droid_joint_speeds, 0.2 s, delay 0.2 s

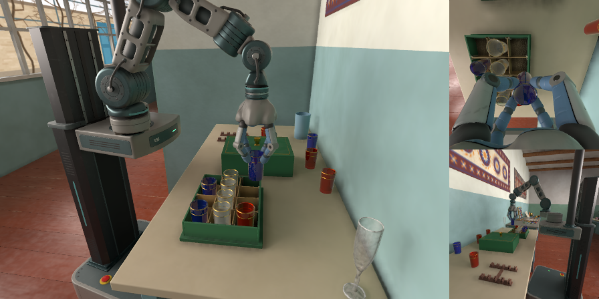R joints 47 -57 22 108 0 50 41, 545 -61 195, 1 0 -100, 85 -53 1, 39, tips 0 -27 157, 29 0 157, 0 31 157, -29 0 157. Torso joints 565. Base. Camera 708 -690 481, -35 85 -39, 93 37 -2

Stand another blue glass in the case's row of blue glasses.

[0.38, -0.19, -0.43, 0.67, 0.00, -0.24, -0.19, 0.85, 0.000, 0.000, 0.000, 0.000, 0.000, 0.000, 0.000, 0.000, 0.000, 0.000, 0.000, 0.000, 0.000, 0.000, 0.000, 0.00]
